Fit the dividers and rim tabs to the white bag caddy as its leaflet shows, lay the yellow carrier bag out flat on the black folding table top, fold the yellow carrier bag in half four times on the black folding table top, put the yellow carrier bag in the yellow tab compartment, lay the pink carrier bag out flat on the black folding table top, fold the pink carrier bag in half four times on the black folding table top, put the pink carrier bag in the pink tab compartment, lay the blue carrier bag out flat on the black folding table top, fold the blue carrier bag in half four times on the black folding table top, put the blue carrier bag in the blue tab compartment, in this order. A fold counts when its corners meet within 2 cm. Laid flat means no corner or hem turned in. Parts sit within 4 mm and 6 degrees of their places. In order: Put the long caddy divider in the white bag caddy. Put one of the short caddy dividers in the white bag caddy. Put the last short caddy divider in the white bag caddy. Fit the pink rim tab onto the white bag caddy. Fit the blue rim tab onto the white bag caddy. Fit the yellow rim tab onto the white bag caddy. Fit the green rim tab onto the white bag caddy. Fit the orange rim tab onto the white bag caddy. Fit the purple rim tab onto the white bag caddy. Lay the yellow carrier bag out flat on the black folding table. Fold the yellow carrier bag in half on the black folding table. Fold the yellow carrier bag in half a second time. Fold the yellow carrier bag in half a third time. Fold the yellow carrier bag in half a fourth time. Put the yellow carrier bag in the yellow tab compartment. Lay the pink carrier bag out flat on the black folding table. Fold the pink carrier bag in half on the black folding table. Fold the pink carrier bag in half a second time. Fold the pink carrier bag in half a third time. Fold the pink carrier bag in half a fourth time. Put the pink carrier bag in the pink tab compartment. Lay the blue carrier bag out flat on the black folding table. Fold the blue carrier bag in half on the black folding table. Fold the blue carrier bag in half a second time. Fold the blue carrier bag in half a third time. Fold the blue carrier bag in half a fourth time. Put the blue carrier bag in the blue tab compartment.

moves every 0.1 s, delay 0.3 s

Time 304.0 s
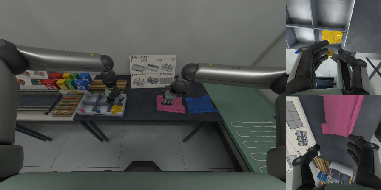C548 R537630364488590542502542409074t500453645i523546647m500546647r477545647e611544307 L450635354496600498600504499026t500523645i523479647m500479647r477479647e401530310 E500549

hold
hold
hold
L500499498
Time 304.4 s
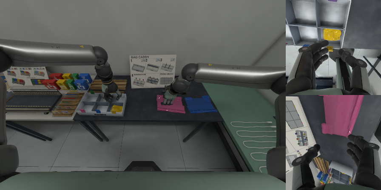C548 R537630364488590542502542409074t500453645i523546647m500546647r477545647e611544307 L449625354500600500600500499026t500523645i523479647m500479647r477479647e398526307 E500549

hold
hold
hold
hold
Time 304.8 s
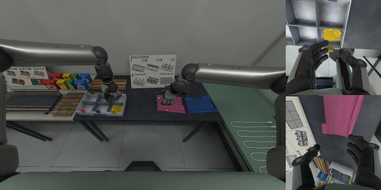C548 R537630364488590542502542409074t500453645i523546647m500546647r477545647e611544307 L449625354500600500600500499026t500523645i523479647m500479647r477479647e398526307 E500549

R505500493499500499500t500501500i500498500m500498500r500498500 L499499498500498500500t500501500i500499500m500499500r500499500
R511501486t500505500i500495500m500495500r500495500 L499499497501495499500t500505500i500496500m500496500r500495500
R518501479498501498500t500508500i500491500m500492500r500491500 L499499494501491499500t500508500i500492500m500492500r500492500
R523502473497501498500t500511500i500489500m500489500r500489500e514497487 L498499492501488499500t500511500i500489500m500490500r500489500
R527503469497501498500t500511500i500488500m500488500r500488500 L497500492502485499500t500512500i500488500m500488500r500488500
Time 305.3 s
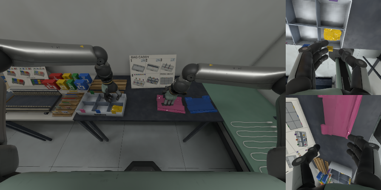C548 R538630362489591541502541409074t500454645i523545647m500545647r477545647e612544307 L449625354500600500600500501027t500523645i523478647m500478647r477479647e398526307 E500549

R530503466496501497500t500511500i500488500m500488500r500488500 L496500491502483498500t500513500i500488500m500488500r500488500
R531503465496501496500t500512500i500488500m500488500r500488500 L496499490502482498500t500513500i500488500m500488500r500488500
R530503466496501497500t500512500i500488500m500488500r500488500 L496500491502482498500t500512500i500489500m500489500r500489500e490501494
R526503470496501497500t500513500i500488500m500488500r500488500 L496500491502482498500
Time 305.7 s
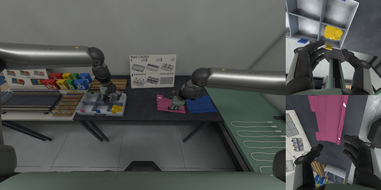C548 R549631350493592538502538407052t500464645i523533647m500533647r477533647e619543300 L448625351502600502598498521049t500534645i523467647m500467647r477467647e394527305 E500549

R522502475497501497500t500504500i500499500m500499500r500499500 L497499491502482498500i500496499
R515501481498501498500t500509498i500496499m500495499r500496499 L496500490501482498500
R510500488t500502500i500498500m500498500r500498500 L496500491502483498500
R505500494t500505500i500495500m500495500r500495500 L496500491502483498500
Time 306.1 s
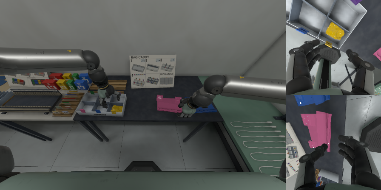C548 R561633338497594533502533406029t500475645i523521647m500521647r477521647e628544290 L446625348504600506590494543071t500545645i523456647m500456647r477456647e388529302 E500549

R501500497499500500500t500501500i500499500m500499500r500499500 L496500490502482498500
Rt500512496i500495498m500494498r500495498 L496500490502482499500
Rt500502500i500499500m500498500r500499500 L497500490501482499500
Rt500505499i500498500m500497500r500498500 L497500491501482498500
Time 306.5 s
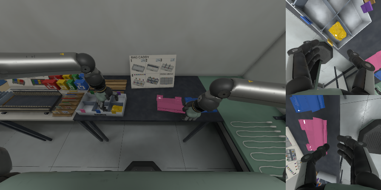C548 R566634333499595531502532405018t500481645i523517647m500517647r477517647e632545285 L445626344505599510572490568074t500547645i523455646m500455647r477455647e383531298 E500549

Rt500508497i500495499m500495499r500495499 L496500491502483498500
Rt500498500i500501500m500501500r500501500 L496500490502483498500
Rt500496502i500501501r500501501 L496499490502482498500e497500496
Rt500494502i500502501m500503501 L497499491502482498500e498499497
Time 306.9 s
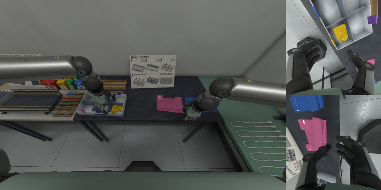C548 R566634333499595531502531405010t500486644i523515646m500514646r477515646e632545285 L443626340504599514551486585074t500547645i523455646m500455647r477455647e380532296 E500549

L497500491502483498500
L497500491502483499500
L497500491501484499500
L497500493501487499500
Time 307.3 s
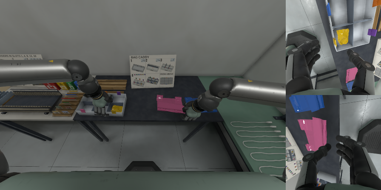C548 R566634333499595531502531405012t500485644i523515647m500515646r477515647e632545285 L442626337502598518525482595074t500547645i523455646m500455647r477455647e378533293 E500549

L498499494501490499500
L499499496501493499500
L499499498501496499500
hold
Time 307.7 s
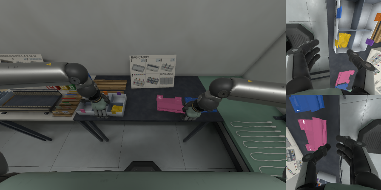C548 R566634333499595531502531405014t500484645i523515647m500515647r477515647e632545285 L441626334500598520503480598074t500547645i523455646m500455647r477455647e377534292 E500549

hold
hold
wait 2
R500499499
hold
